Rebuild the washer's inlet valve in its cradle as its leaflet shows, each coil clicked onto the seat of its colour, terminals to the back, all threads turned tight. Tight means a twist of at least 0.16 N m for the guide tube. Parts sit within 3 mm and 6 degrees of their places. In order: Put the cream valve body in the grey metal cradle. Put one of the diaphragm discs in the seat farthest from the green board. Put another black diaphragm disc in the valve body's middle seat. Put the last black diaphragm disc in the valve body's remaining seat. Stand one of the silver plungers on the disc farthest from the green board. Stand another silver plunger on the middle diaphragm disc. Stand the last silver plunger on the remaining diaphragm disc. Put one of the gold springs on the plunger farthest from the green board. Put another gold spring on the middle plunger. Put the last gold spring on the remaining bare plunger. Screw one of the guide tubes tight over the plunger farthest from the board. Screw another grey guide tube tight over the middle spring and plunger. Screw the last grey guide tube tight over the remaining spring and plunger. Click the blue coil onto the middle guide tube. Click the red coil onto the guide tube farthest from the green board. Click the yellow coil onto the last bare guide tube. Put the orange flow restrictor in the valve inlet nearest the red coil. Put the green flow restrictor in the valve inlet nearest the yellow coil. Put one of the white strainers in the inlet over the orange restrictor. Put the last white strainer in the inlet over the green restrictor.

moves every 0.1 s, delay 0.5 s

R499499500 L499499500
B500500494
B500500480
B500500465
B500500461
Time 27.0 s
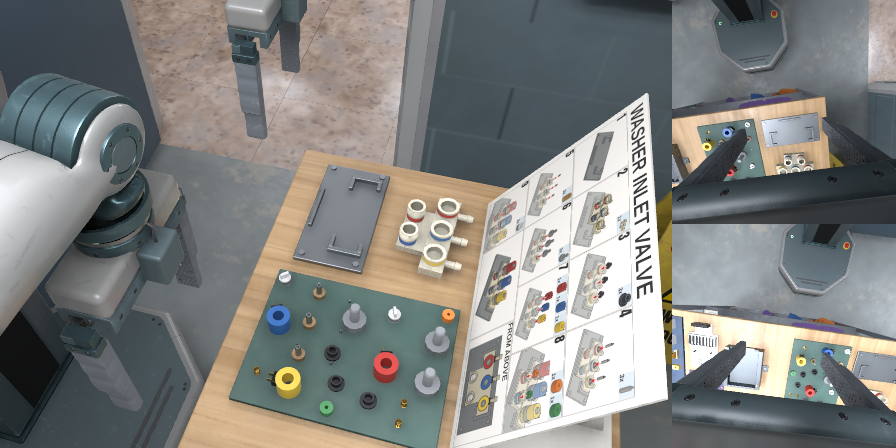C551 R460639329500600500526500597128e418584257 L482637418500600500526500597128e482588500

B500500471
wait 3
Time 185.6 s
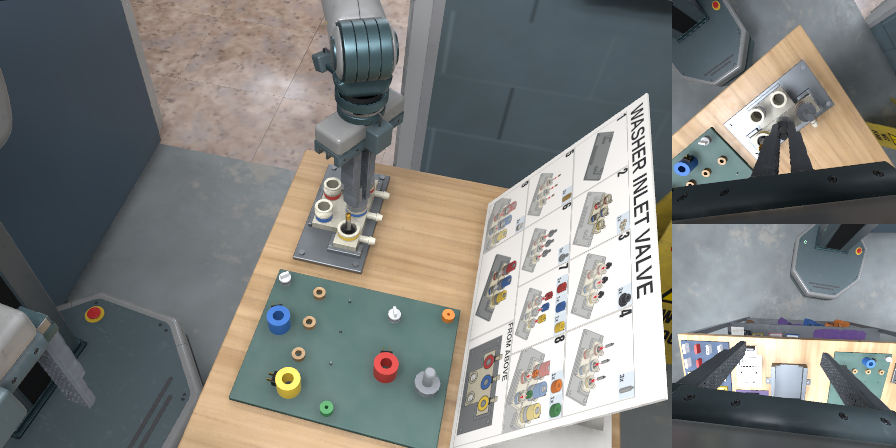C551 R439637296500600500535500594128e379588239 L511681413500600500577500564013e488609495

hold
L499499500500500500511
hold
hold
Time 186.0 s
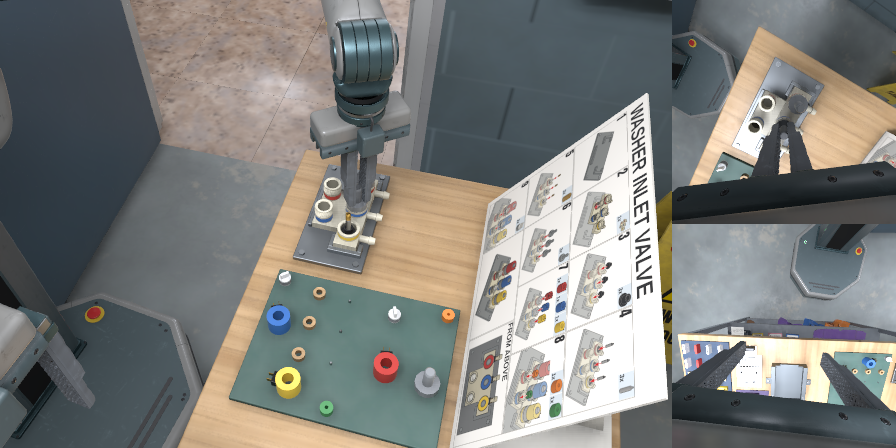C551 R439637296500600500535500594128e379588239 L511681413500600500593500538013e488609495

hold
hold
L499498501
L499494501
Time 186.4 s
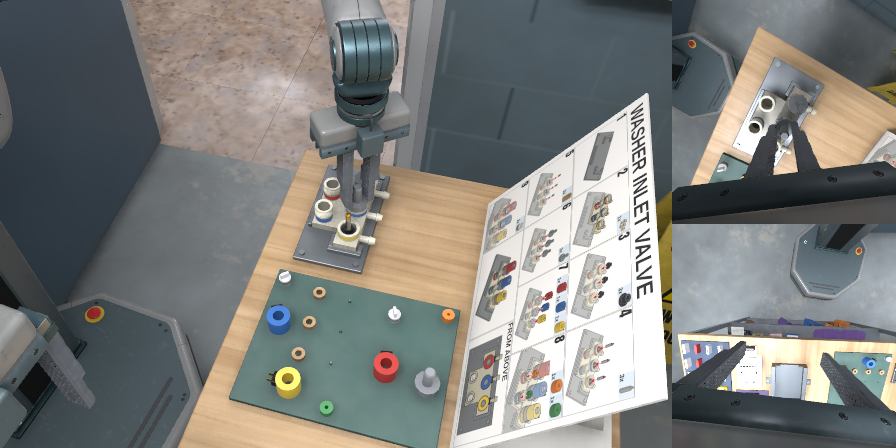C551 R439637296500600500535500594128e379588239 L510681413500600500593500537024e488609495

L499488501e501492499
L500478499500499500500
L500467496500497500500
L503464485500486500500
L508471470500469500500
L512482456500453500500
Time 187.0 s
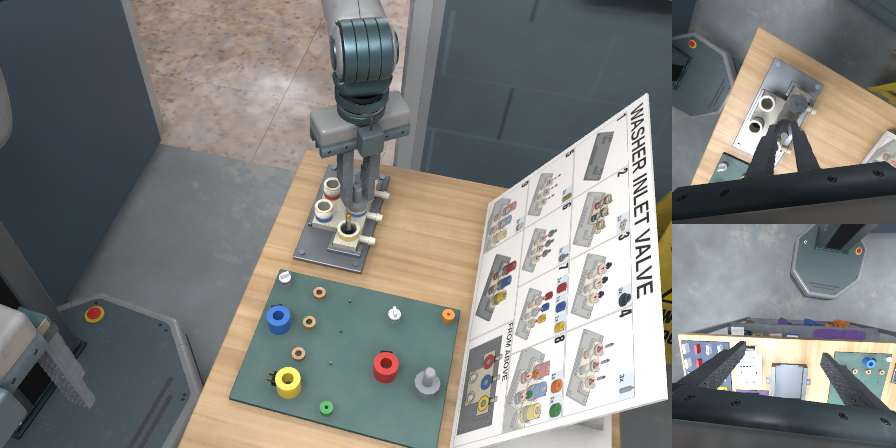C551 R439637296500600500535500594128e379588239 L510681413500600500593500537024e488609495

L514492448500445500500
L515497446500442500500e515497444
L515500446500441499500
L515501446500441499500
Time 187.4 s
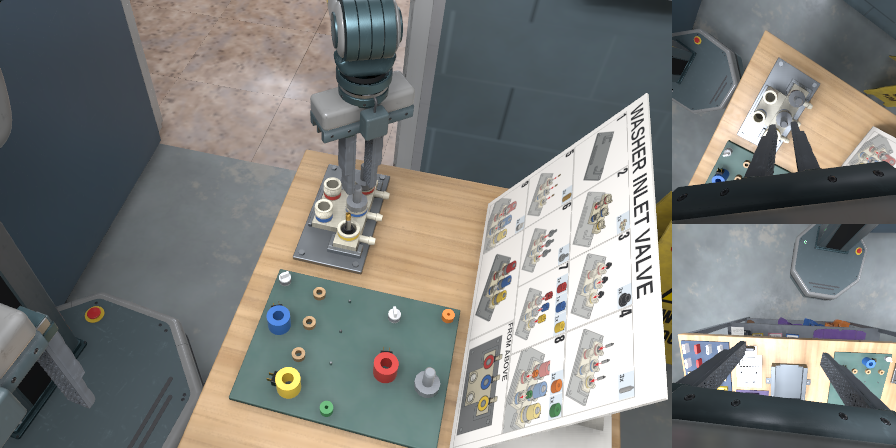C551 R439637296500600500535500594128e379588239 L511671411500600500589500545024e489604494

L514502446500441499500
L514502446500441499503
L515502446500441499500
L515502446500441499500
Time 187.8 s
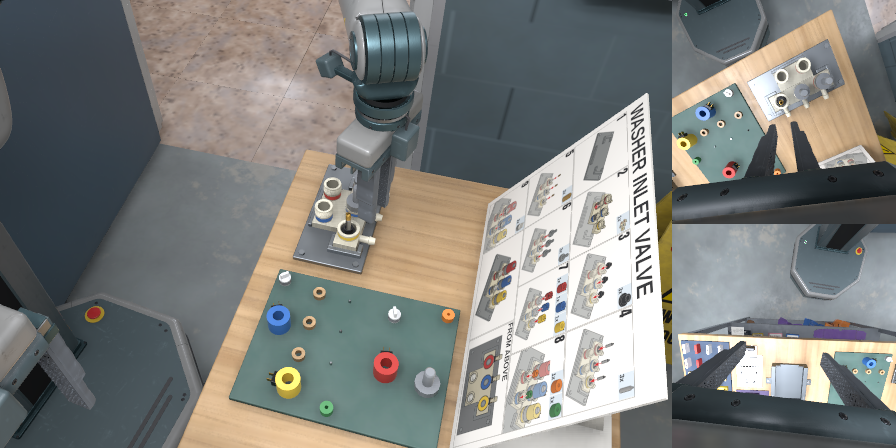C551 R439637296500600500535500594128e379588239 L516668394499600501547500588024e494603478

L516502446499441499500
L515503446499441498500
L516505447500441498500
L515509450500442498500
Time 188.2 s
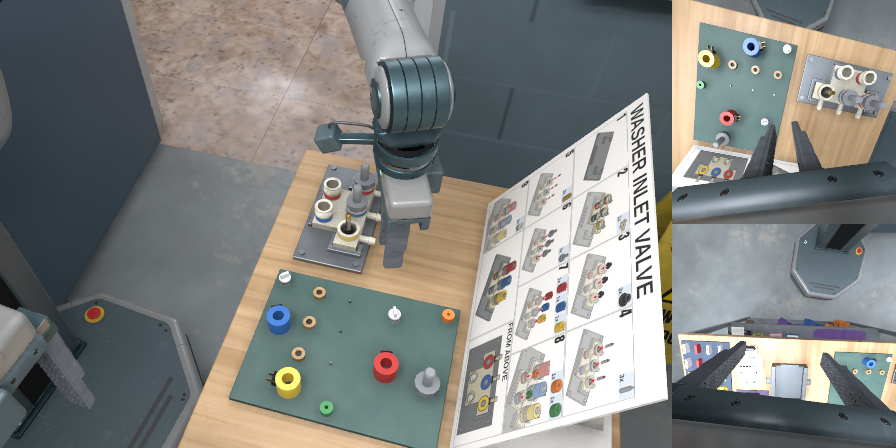C551 R439637296500600500535500594128e379588239 L521669376499600501482499598027e497603459

L513514454500445498500
L510518464499456498500
L507518477499471499500
L504515490
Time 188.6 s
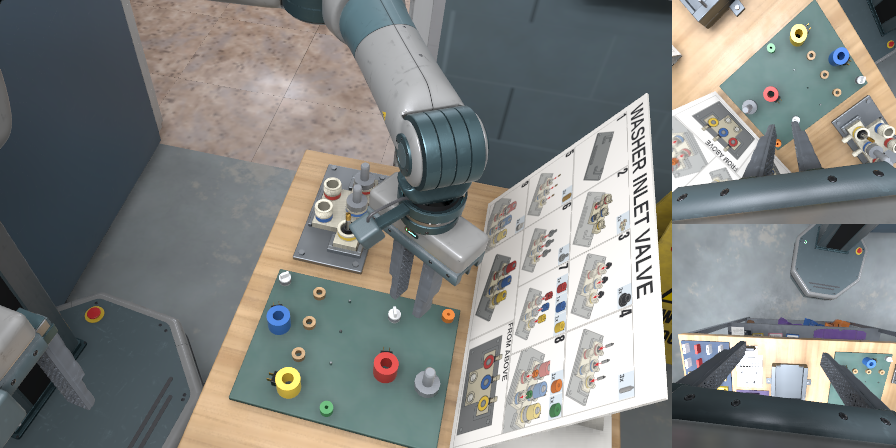C551 R439637296500600500535500594128e379588239 L527670358499600501424499565027e496603439

L502510498
hold
L500502501500500499500
L499500501
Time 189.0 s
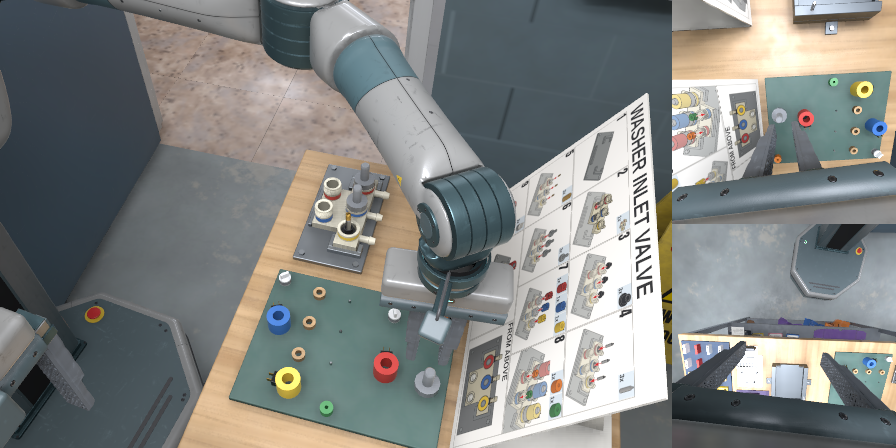C551 R439637296500600500535500594128e379588239 L531675343499600501401499512027e492605419

hold
hold
hold
hold
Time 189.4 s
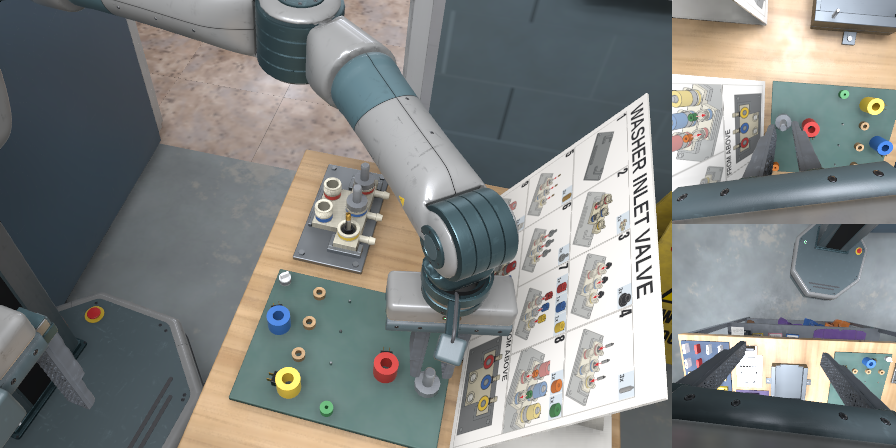C551 R439637296500600500535500594128e379588239 L532678341499600500400499504027e490608415

hold
L499499502
hold
L499499503
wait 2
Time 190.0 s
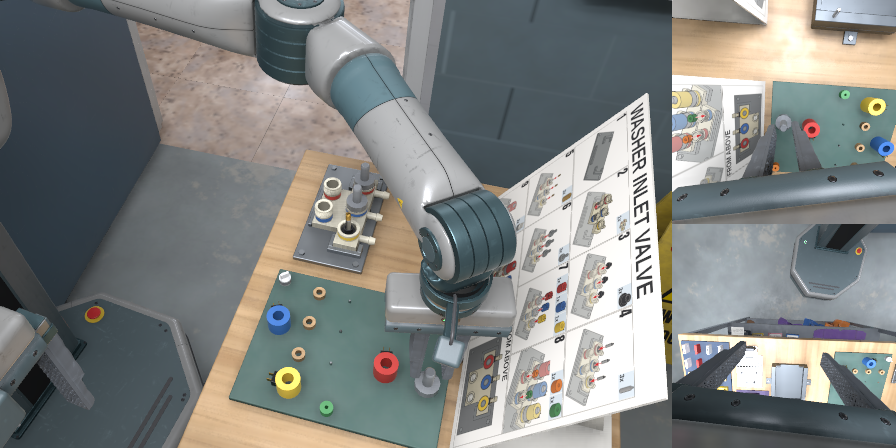C551 R439637296500600500535500594128e379588239 L532678341500600501400500504027e490608415

hold
L499508501
L500516501499500500500
L500522501
L500521501
L499514501
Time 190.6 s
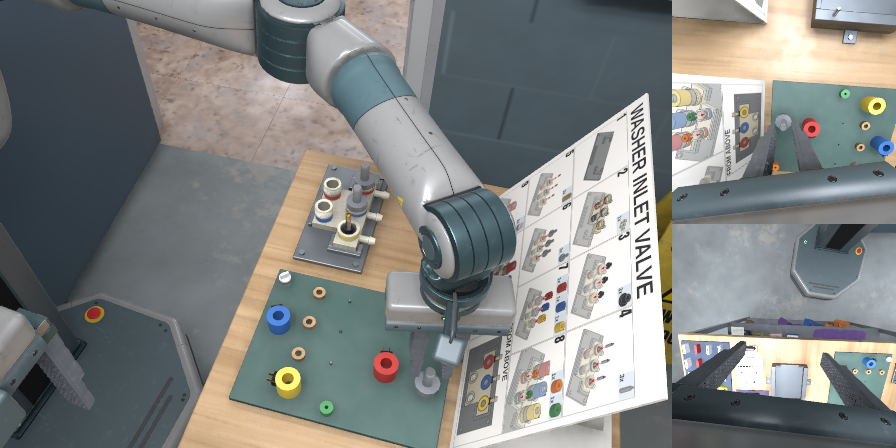C551 R439637296500600500535500594128e379588239 L532678341500600501400500504027e490608416

L499507502500500499473
L499501502
hold
hold
